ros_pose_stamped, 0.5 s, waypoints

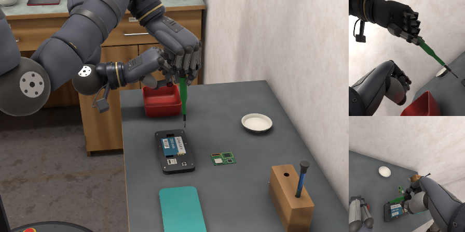R 466 -38 1026, 2 -9 -100, 93 -37 5, 3, tips 19 34 124, 19 59 125, 6 45 63, -10 43 56, -22 42 50. L 461 77 962, 84 25 -49, -51 3 -86, 0, tips 21 -44 80, 18 -48 125, 6 -43 74, -10 -40 67, -22 -39 60. Base. Camera 509 -868 1489, -6 83 -56, 100 7 -1
right_pose: {position: {x: 0.4660, y: -0.0376, z: 1.0265}, orientation: {x: 0.828, y: 0.559, z: -0.018, w: 0.042}}
right_gripper: {position: 0.0025}
right_thumb: {thumb_x: 0.0188, thumb_y: 0.0343, thumb_z: 0.1244}
right_index: {index_x: 0.0185, index_y: 0.0586, index_z: 0.1252}
right_middle: {middle_x: 0.0064, middle_y: 0.0450, middle_z: 0.0629}
right_ring: {ring_x: -0.0103, ring_y: 0.0430, ring_z: 0.0559}
right_little: {little_x: -0.0221, little_y: 0.0421, little_z: 0.0504}
left_pose: {position: {x: 0.4606, y: 0.0767, z: 0.9622}, orientation: {x: -0.644, y: 0.574, z: -0.267, w: 0.429}}
left_gripper: {position: 0.0000}
left_thumb: {thumb_x: 0.0209, thumb_y: -0.0443, thumb_z: 0.0804}
left_index: {index_x: 0.0176, index_y: -0.0479, index_z: 0.1246}
left_middle: {middle_x: 0.0060, middle_y: -0.0434, middle_z: 0.0743}
left_ring: {ring_x: -0.0101, ring_y: -0.0398, ring_z: 0.0666}
left_little: {little_x: -0.0223, little_y: -0.0387, little_z: 0.0599}
base: {forward: 0.0000, left: 0.0000, turn_left: 0.000}

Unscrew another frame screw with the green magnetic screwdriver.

right_pose: {position: {x: 0.4659, y: -0.0380, z: 1.0266}, orientation: {x: 0.828, y: 0.559, z: -0.018, w: 0.042}}
right_gripper: {position: 0.0000}
right_thumb: {thumb_x: 0.0211, thumb_y: 0.0565, thumb_z: 0.1157}
right_index: {index_x: 0.0197, index_y: 0.0384, index_z: 0.1162}
right_middle: {middle_x: 0.0063, middle_y: 0.0451, middle_z: 0.0630}
right_ring: {ring_x: -0.0106, ring_y: 0.0424, ring_z: 0.0556}
right_little: {little_x: -0.0217, little_y: 0.0422, little_z: 0.0504}
left_pose: {position: {x: 0.4604, y: 0.0762, z: 0.9623}, orientation: {x: -0.644, y: 0.574, z: -0.267, w: 0.429}}
left_thumb: {thumb_x: 0.0210, thumb_y: -0.0440, thumb_z: 0.0798}
left_index: {index_x: 0.0172, index_y: -0.0476, index_z: 0.1243}
left_middle: {middle_x: 0.0060, middle_y: -0.0432, middle_z: 0.0748}
left_ring: {ring_x: -0.0101, ring_y: -0.0399, ring_z: 0.0665}
left_little: {little_x: -0.0221, little_y: -0.0389, little_z: 0.0600}
base: {forward: 0.0002, left: -0.0001, turn_left: 0.000}
